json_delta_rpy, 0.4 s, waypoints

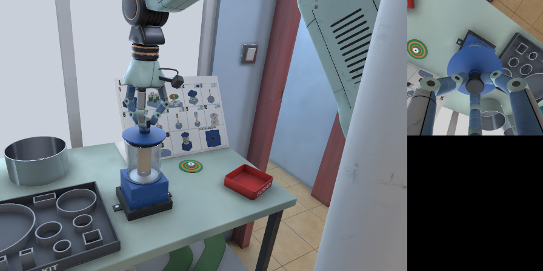R 501 174 245, -1 0 -100, -5 100 0, 23, tips 0 -20 146, 17 9 146, -17 10 146. Camera -107 358 503, 79 -46 -41, -46 -88 10

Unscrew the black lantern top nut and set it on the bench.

{"arm": {"position": {"x": 0.1, "y": -0.1, "z": 5.3}, "rotation": {"roll": 0.0, "pitch": 0.0, "yaw": 18.0}, "grip": 0.06, "thumb": {"thumb_x": 0.0, "thumb_y": 9.1, "thumb_z": -4.0}, "index": {"index_x": -13.2, "index_y": -5.7, "index_z": -6.0}, "middle": {"middle_x": 12.9, "middle_y": -8.0, "middle_z": -6.9}}}
